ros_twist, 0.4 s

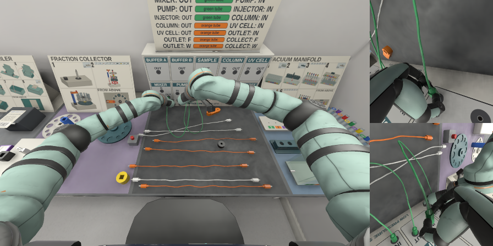R 549 -18 1018, 71 -29 -64, 0 91 -41, 3, tips 14 27 91, 15 49 91, 6 38 52. L 674 95 923, 94 14 -31, 6 83 56, 3, tips 18 -28 91, 16 -49 92, 6 -38 53. Base. Head 0 46. Camera 120 1 1391, 62 0 -78, 0 -100 0

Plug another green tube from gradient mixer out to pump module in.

right_twist: {linear: {x: 0.001, y: -0.001, z: -0.001}, angular: {x: 0.00, y: 0.00, z: 0.00}}
right_gripper: {position: 0.000}
right_thumb: {thumb_x: 0.000, thumb_y: 0.000, thumb_z: 0.000}
right_index: {index_x: 0.000, index_y: 0.000, index_z: 0.000}
right_middle: {middle_x: 0.000, middle_y: 0.000, middle_z: 0.000}
left_twist: {linear: {x: 0.005, y: 0.003, z: -0.003}, angular: {x: 0.67, y: 0.00, z: 0.01}}
left_gripper: {position: 0.000}
left_thumb: {thumb_x: 0.000, thumb_y: 0.000, thumb_z: 0.000}
left_index: {index_x: 0.000, index_y: 0.000, index_z: 0.000}
left_middle: {middle_x: 0.000, middle_y: 0.000, middle_z: 0.000}
cmd_vel: {linear: {x: 0.000, y: 0.000}, angular: {z: 0.000}}
head: {pan: 0.00, tilt: 0.00}
